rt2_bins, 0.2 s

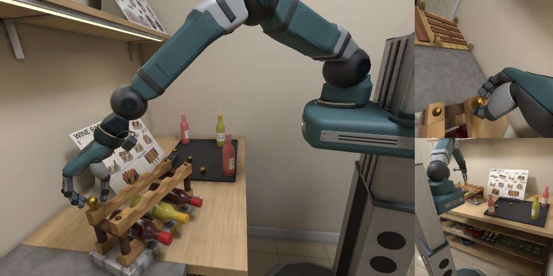R 575 494 185, 1 0 -100, 73 68 1, 28, tips 15 25 125, 22 69 126, 4 68 126. Base. Camera 158 740 462, 41 -85 -34, -91 -42 -4

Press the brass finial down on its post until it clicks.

0 128 128 128 128 128 128 174 128 129 128 127 127 128 128 128 128 128 128 128
